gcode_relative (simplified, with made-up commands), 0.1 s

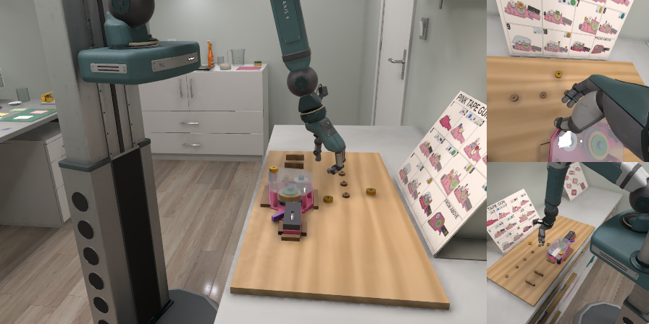R 527 153 99, -25 36 -90, 86 -34 -37, 34, tips 15 22 124, 24 71 125, 6 71 125. Base. Camera 771 -843 493, -41 84 -36, 90 43 -3

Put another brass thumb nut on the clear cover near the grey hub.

G91 G1 X17.7 Y2.2 Z-3.1 A-1.9 B-2.8 C5.3 S33.7
